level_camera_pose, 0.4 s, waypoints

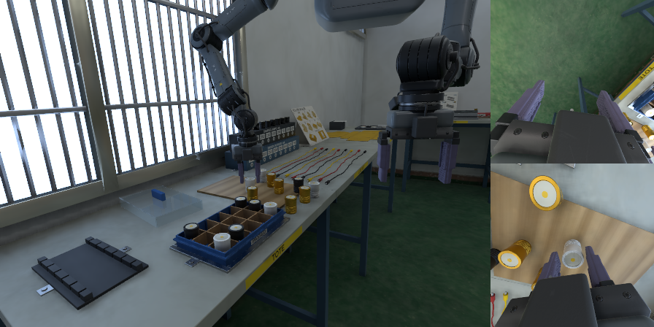R 1 277 908, 1 100 0, -99 1 10, 46. L 313 162 496, 0 100 0, -96 0 27, 94. Base. Camera 332, -1 24 97, 100 6 0
R500569477501600500401501510046 L578540374500600500404500527094 B500500500

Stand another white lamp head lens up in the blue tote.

R500568477500600500400500509024
